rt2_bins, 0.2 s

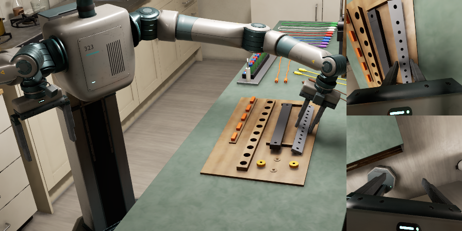R 456 -393 268, 0 0 -100, 0 -100 0, 128. L 662 468 33, -31 -19 -93, 80 48 -36, 41. Base. Camera 1668 -799 960, -73 50 -47, 61 78 -11

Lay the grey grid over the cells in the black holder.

0 128 128 128 128 128 128 0 128 128 128 128 128 128 254 128 128 128
